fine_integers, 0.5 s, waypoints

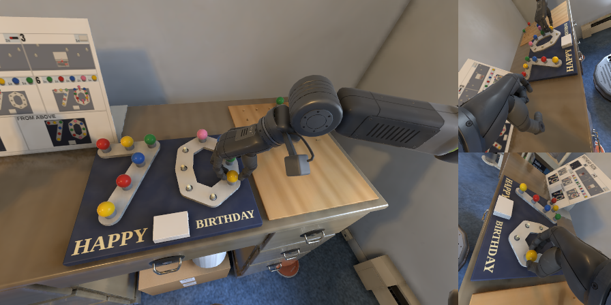R 452 -116 58, 0 0 -100, 43 90 0, 21, tips 15 27 124, 23 62 125, 6 62 124, -10 43 56, -22 41 51. L 441 343 152, 0 0 -100, -47 88 0, 32, tips 16 -15 108, 16 -79 109, 6 -44 74, -10 -40 66, -21 -39 59. Base. Head -15 33. Camera 223 -22 411, 62 -22 -75, -25 -97 8
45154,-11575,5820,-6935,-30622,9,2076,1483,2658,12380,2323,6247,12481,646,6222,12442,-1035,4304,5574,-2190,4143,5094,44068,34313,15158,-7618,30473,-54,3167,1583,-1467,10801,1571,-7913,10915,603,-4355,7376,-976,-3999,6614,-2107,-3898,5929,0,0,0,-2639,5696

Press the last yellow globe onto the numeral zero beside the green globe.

45154,-11575,6220,-7116,-30620,-26,610,1709,4420,11919,2242,5520,12291,549,5467,12184,-1058,4335,5559,-2093,4006,5216,44022,34252,15269,-7569,30446,-7,3258,1586,-1423,10873,1579,-7970,10908,604,-4356,7386,-979,-4006,6612,-2079,-3891,5933,-4,-21,-5,-2629,5679
